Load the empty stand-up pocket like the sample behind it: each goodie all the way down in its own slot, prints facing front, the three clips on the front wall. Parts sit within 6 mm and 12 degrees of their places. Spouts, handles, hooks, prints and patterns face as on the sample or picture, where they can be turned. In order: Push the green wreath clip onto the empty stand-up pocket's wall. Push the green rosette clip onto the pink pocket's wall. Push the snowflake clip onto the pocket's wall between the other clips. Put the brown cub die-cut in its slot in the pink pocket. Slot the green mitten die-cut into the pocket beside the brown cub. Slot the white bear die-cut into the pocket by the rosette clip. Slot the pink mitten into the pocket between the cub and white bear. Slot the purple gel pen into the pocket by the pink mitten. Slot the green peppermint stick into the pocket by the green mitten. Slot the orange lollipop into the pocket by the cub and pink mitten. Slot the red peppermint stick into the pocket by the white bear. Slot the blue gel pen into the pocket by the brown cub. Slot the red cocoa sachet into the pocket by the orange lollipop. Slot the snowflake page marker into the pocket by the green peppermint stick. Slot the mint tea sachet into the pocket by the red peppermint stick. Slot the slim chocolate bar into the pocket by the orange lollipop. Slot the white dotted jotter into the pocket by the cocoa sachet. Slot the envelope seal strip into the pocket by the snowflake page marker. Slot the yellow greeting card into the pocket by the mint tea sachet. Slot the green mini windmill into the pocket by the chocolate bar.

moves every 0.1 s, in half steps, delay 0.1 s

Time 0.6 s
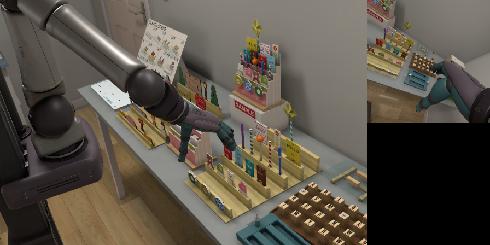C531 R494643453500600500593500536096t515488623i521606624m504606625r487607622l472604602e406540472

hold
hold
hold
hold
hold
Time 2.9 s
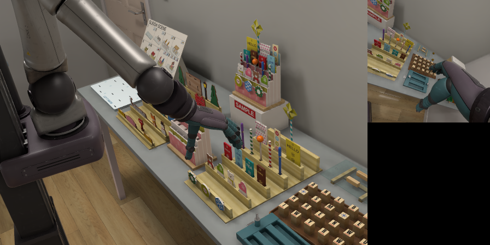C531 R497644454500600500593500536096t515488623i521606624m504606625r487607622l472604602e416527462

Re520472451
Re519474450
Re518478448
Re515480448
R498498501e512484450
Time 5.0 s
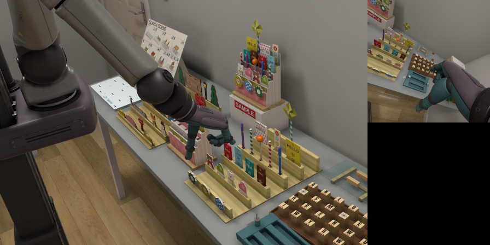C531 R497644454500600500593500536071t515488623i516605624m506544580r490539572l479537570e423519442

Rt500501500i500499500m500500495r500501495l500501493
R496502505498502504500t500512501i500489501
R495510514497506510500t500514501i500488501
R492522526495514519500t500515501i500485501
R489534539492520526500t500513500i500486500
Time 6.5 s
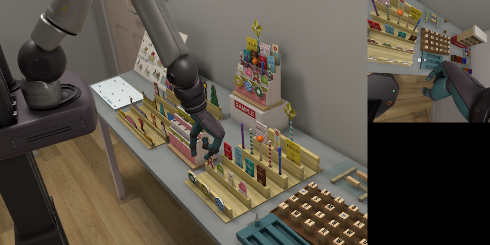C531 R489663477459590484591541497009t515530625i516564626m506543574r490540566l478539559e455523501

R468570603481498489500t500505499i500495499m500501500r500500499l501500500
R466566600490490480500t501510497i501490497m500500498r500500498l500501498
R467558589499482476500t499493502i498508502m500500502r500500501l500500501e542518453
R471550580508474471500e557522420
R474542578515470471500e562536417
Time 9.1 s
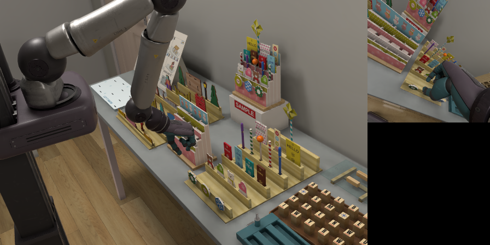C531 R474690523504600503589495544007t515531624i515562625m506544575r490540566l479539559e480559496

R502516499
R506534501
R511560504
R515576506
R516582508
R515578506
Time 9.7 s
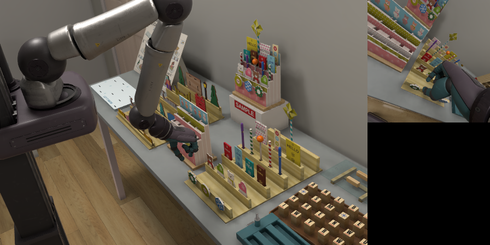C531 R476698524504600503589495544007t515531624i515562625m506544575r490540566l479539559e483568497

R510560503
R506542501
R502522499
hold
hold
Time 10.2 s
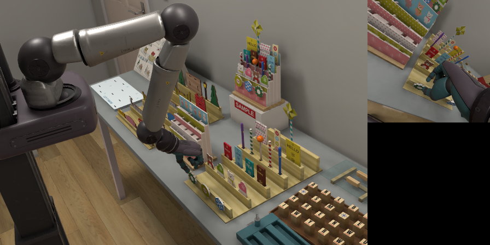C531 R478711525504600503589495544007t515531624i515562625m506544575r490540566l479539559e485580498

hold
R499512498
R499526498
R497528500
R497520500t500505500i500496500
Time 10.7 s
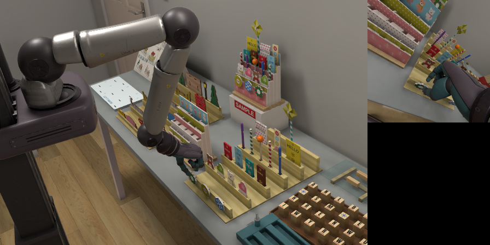C531 R478714525505600503589495544007t515531624i515562625m506544575r490540566l479539559e485582499

R500510500
R499506498t500505500i500496500
Rt500505500i500496500
Rt500504500i500496500
Rt500504500i500495500
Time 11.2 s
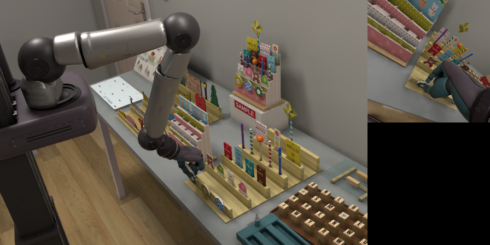C531 R478716525505600503589495544000t515538624i516557625m506544575r490540566l479539559e485585499

R499498498t500500499
R499488498t501504498i501496498m500500499r500500499
R499474498t501508497i501493497m500500497r500500497l500500498
R497452500i501495498e497456492
R498438504m500500497r500500497l501500497
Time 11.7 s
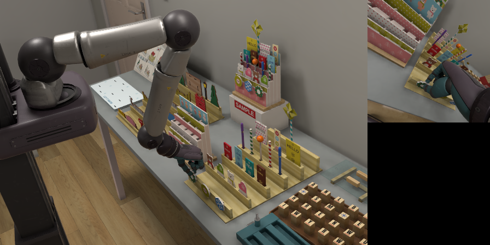C531 R478713525504600503589495544000t515539624i516554625m506544573r490540564l479539558e485584499

R497428525498498501500i501494498m500500497r500500497
R495428552496498505500m500500497r500500497l501501498
R491432580m500500497r500500497l500500498
R488440595496500505500
R487450604m500500497r500501498l500500498
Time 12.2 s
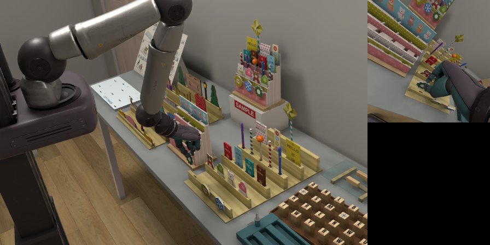C531 R478699534502600501589497545000t515539624i516555625m506544568r490540560l479540555e482568503

R487460604500500500500
R488474593502500496500
R489488577504500495500m500501498r499501499l500501499
R491502550504500495500e491516535
R495510529e499522518
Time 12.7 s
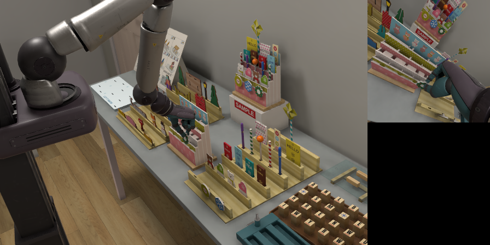C531 R475693554503600501589496545000t515539624i516555625m506545565r490541558l479540553e475560519

R497510510
R501504502502500499500
hold
R499500498
hold
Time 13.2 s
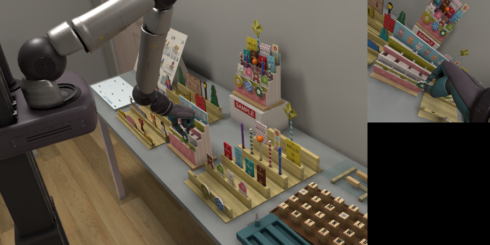C531 R475695556505600502589495545000t515539624i516555625m506545565r490541558l478541552e475563521

hold
R498506494504502495500
R495514491508502491500
R497524492
R500530497
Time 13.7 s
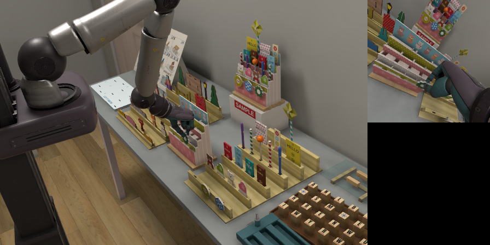C531 R475696556508600505589491544000t515539624i516555625m506545565r490541558l478541552e476565522

R504530502
R504526502
R503524500500500497500
R500526497
R498526497504500495500
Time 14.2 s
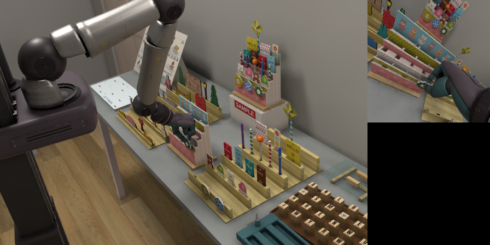C531 R476702556509599506589489544000t515539624i516555625m506545565r490541558l478541552e477572522

R495524496504500495500
R495516496504500495500
hold
hold
hold
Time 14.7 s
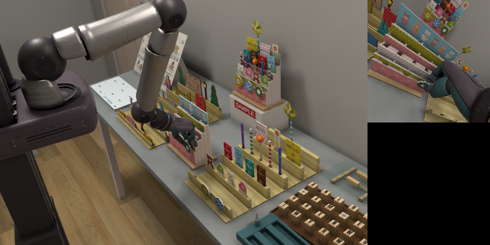C531 R475706556512599508589486544000t515539624i516555625m506545565r490541558l478541552e478579524

Rt501504499i501495498r500501499
R499498496t500501500i500498500r500501500
R498494497t500499500i500501500r500499500
R500490497498500501500t500497500i500503500r500499500
R503484500493500508500t500497500i500504500
R505480504491500515500t500504500i500499500m500499510r500499508l500498507
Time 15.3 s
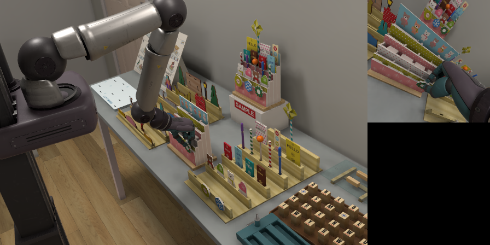C531 R475706556512599507589486544000t515538624i516556626m506545565r490541558l478541552e478578523

R505478504491500515500t500504500i499500500
R501484502t500505500
Rt501500500i500498500m500500502
Rt501503499i501494499m500500499r500500499l501501500
R498500497t500504498i501492498m500500497r500500497l501501498
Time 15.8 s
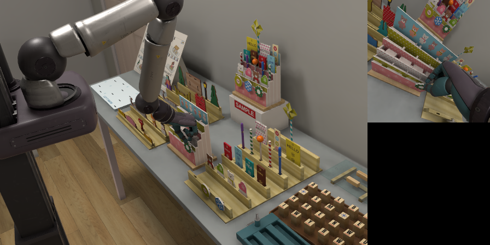C531 R476702557505600502590495544000t515541624i516557626m506544574r490540566l478539559e477570523

R499504496m500500497
R499510496t500503499i501497499m500500497r500500497l500500497
R500516497m500500497
R499520498i500498499m500500497r500501498l500501498
R499522498t500504499i500496499m500500497
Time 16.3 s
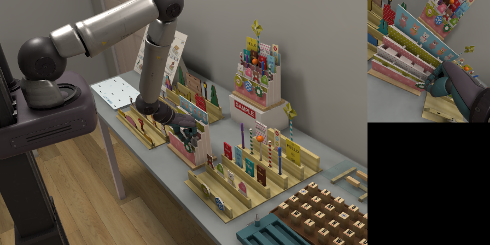C531 R476704556504600502590495544000t515542623i517553625m506544570r490540562l479540556e477572523

R499520498r500501498l500501498
R499516498r500501498
Rm500500499
hold
hold
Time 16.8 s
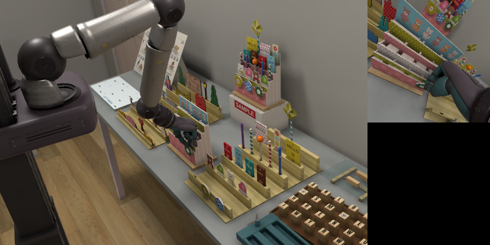C531 R476707557505600502590495544000t515542623i517552625m506544567r490542559l478541554e477575524

R500498497t501503499i501498499
R500490497t501497500i500503500m500500502r500500502l501499502e501494494
R498478497t501492501i499509501m500500505r500499505l501498503e499482493
R495466491t500489501i498510501r500499504l500499502e499472488
R500462470502500496500i498511501m500501504l500500502e504466476
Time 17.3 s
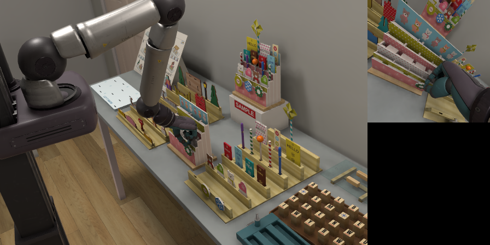C531 R476705556504600502590495544000t515537624i517555625m506544570r490541562l479539556e477574523

R506468445502500496500i499508500m500500502r500500502l500500502e511476459
R515480415504500495500i500502500m500500502
R522490397504500495500r500500502l500500502
R529498387504500495500m500499501
R529506384
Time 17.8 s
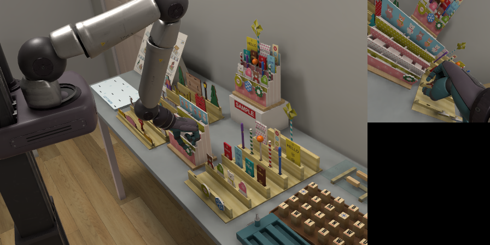C531 R478700543508600504589491544008t515531624i515563626m506544574r490541565l478539559e480570514

R529512384
R530518386
R531526390498500501500
R529532397498500504500
R525534412496500505500
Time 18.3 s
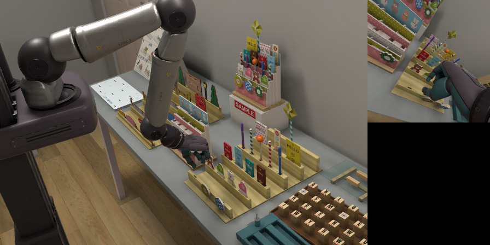C531 R485704519508600504589490544008t515530624i516563626m506543574r490541566l478539559e484572497

R519534430496500505500
R511530456
R506524475498500504500
R503514490
hold
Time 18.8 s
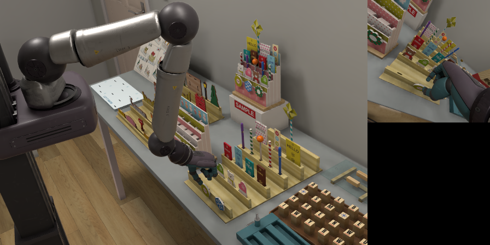C531 R489710507505600503589494545008t515530624i516563626m506543574r490541566l478539559e485576487

hold
R497500500
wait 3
R497512500
R497524500
R498528501500500497500
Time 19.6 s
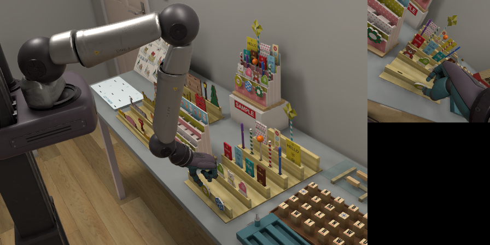C531 R489712507504600502589495544008t515530624i516563626m506543574r490541566l478539559e485577487

R498520501t500505500i500495500
hold
R497504500500500500500t500505500i501494500
Rt500505500i501494500
Rt500505500i501494500
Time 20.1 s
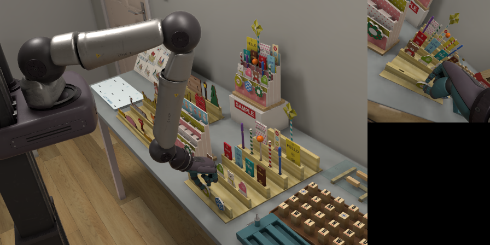C531 R489715507505600503589494544000t515536625i516558626m506543574r490541566l478539559e486581487

R499500498t500505500i501494500
R499498498t500502499i500497499
R499488498t501506497i501493497m500500499r500500499l501500499
R499474498t501508497i501493497m500500497r500500497l501500497
R497454500t501510497i501496498
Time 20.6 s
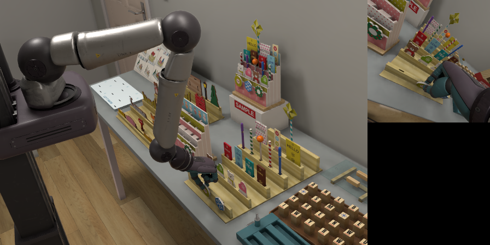C531 R489715507505600503589494544000t515536625i517552626m506543574r490541565l479539559e485581487

R495438504t501509497m500500497r500500497
R488430527500500503500m500500497r500500497l500500498
R480430556496500505500
R469438587496500508500i500497498m500500497r500500497l500501498
R462450608495500509500
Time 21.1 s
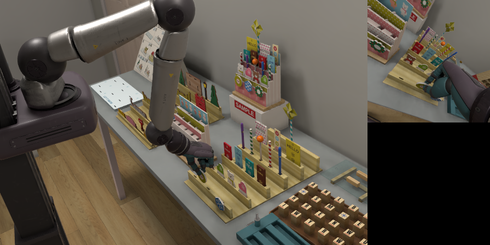C531 R487702513504600502590496544000t515536625i517551625m506543569r490540561l479540555e483568490

R455458618496500508500i500497498m500500497r500501498l500501498
R455464621495500506500e464458607
R453470622496500505500e458466606
R452476621m500501499r499501499
R450480622
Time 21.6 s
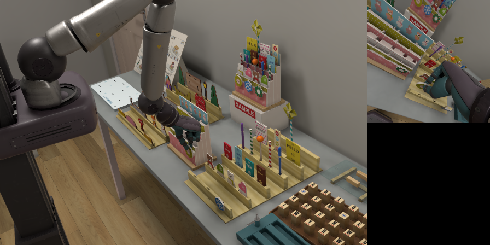C531 R478694537498600498590502544000t515536624i517551625m506543566r490541558l478541553e477558512

R450484622502500499500
R450490622502500496500
R450496622504500495500
R448502619505500494500
R450506612505500494500e452524578
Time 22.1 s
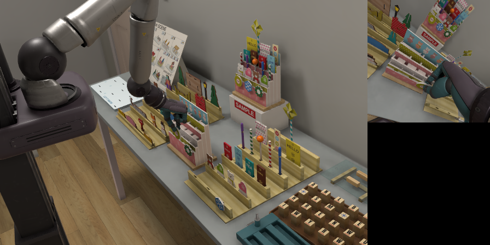C531 R467692564500600499590501544000t515536624i517551625m506544565r490542558l478541553e465555534

R456508597504500492500e459528565
R466510580504500492500e466528551
R473510556
R483508536
R491504517503500498500
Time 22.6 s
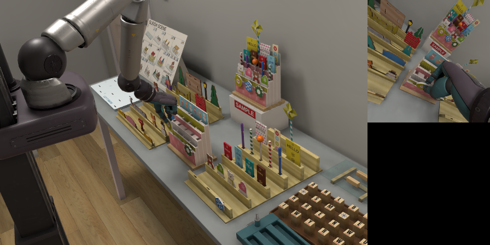C531 R460694582505600502590495544000t515536624i517551625m506544565r490542558l478541553e457560547

hold
hold
hold
hold
R502506499500502503500
R503514500498506504500
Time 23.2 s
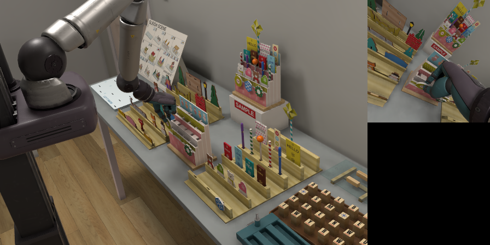C531 R459694584505600503590494544000t515536624i517551625m506544565r490542558l478541553e456562549

R504524499498506504500
R504530499
R504530499
R506526501
R503524500
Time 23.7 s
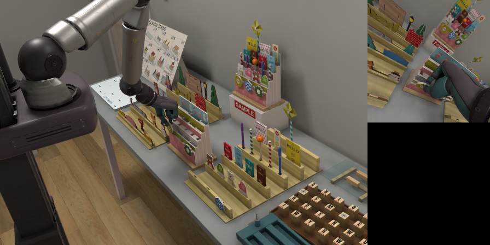C531 R460700585503600502591496542000t515536624i517551625m506544565r490542558l478541553e456566550

R502526499500500497500
R498526497502500496500
R496524495504500495500
R498516497
R498510497t502510498i500498499
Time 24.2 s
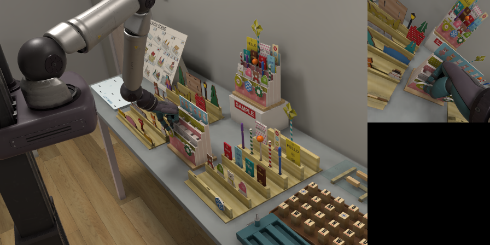C531 R460705585505600503591494542000t515536624i517551625m506544565r490542558l478541553e456572552

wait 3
Rt501507497i500498499
R499496496t501502499i500499500
R498494497t500499500i500501500
R498490497t500497500i499503501
R496484495500496500500t500495500i499505501
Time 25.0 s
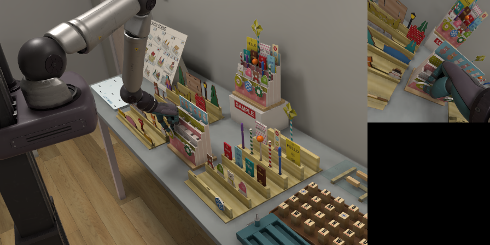C531 R460706585506600503591494542000t515535625i517552626m506544565r490542558l478541553e456573552

R496476495498492501500t500504499i500502500m500499509r500498508l501498507
R496478495t500510498i501491497m500499507r500499506l501499505
R498484497m500500503r500500502l500500502
Rt501508498m500500497l500501498
Rt501508498r500500497
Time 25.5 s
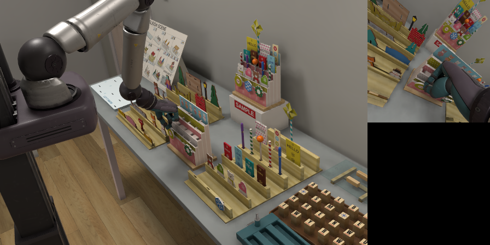C531 R459702584505600502589494545000t515537624i517548624m506543571r490541563l479540557e456569551

R500500497m500500497r500501497l500501498
R500502497m500501498l500501498
R500508497t500506499i500499500m500501499r500500499l501500499
R499514498t500505499m500500501r500500501l501499500
R499520498i500499500l501499501
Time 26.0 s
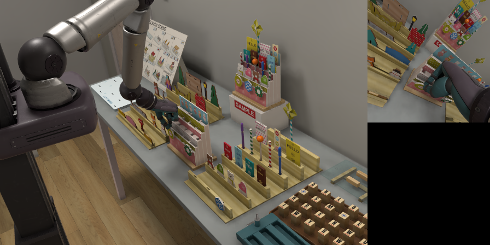C531 R460703584505600502589494545000t515537625i517548625m507544567r490542559l478541554e456569551

R499522498t501505498i501495498m500500502r500500502l500500501
R499520498t501507498i501494498m500500501r500500501
R499516498m500500499r500500499l500500499
Rt501508498i501493497m500500498
Rr500500498
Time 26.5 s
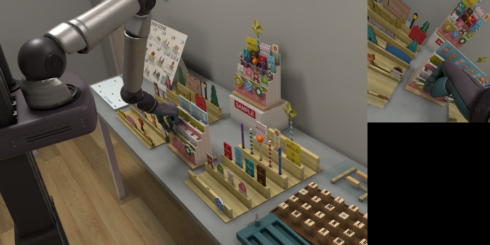C531 R460706585505600503589494545000t514538625i517548625m507544569r490541561l478540555e456573552

R498506497i501494498
Rm500500499
hold
hold
R498500497t501507498i501496498
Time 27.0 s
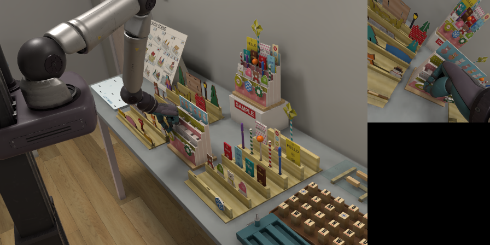C531 R460706584505600503589494545000t514537625i517548625m507544566r490541559l478540554e456573552

R498494497t501502499i500504500m500500503r500500502l501500502
R496480495t501496500i498514502m500500506r500500504l501499504
R495466491t501494500i498516502m500500506r500499503l500500503
R501456469i498514501m500500505r500500502l500500503
R509458443i499506499r500500502l500500502
